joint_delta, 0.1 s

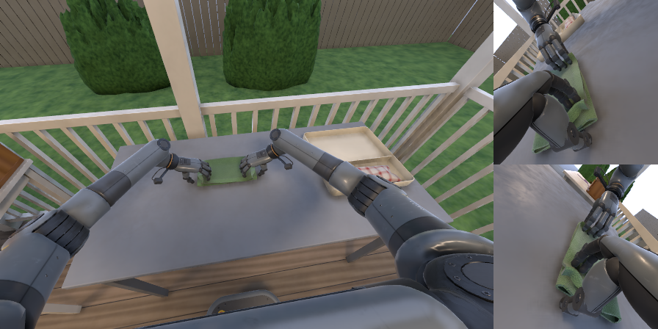R joints 43 33 -44 64 97 -60 -75, 613 -106 822, 6 16 -99, 5 99 16, 54, tips 17 12 123, 27 82 124, 6 82 125, -16 82 121. L joints 44 36 -47 64 101 -59 -76, 616 129 823, 6 -16 -99, -7 98 -16, 54, tips 17 -11 124, 27 -82 125, 6 -82 125, -16 -82 121. Torso joints 726. Base. Head -8 50. Camera 126 -11 1476, 64 -9 -77, -14 -99 0

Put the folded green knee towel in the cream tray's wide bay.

R508480501459503498476500r500500500 L506479501461501497478501t500500500i500500500m500500500r500499500
